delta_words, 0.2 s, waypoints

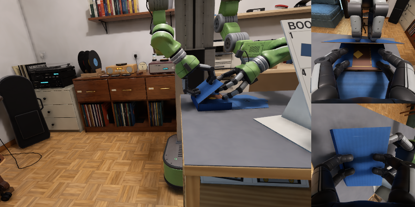R 183 167 621, 62 78 -3, 78 -62 -5, 40, tips 18 -28 131, 18 28 131, -18 28 131, -18 -28 130. L 236 175 614, -85 53 5, 5 0 100, 71, tips 18 43 146, 18 -44 146, -18 -43 146, -18 43 146. Base. Camera 229, -2 33 94, 100 7 0

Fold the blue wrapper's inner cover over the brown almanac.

R left 8 down 6 near 6 tipaway 20 cw 26 tipright 1 open 1t500500500i500500500m500500500r500500500 L right 10 up 5 away 5 tipnear 1 cw 3 tipright 3 close 12t500493492i500508489m500508489r500491489 B500500499
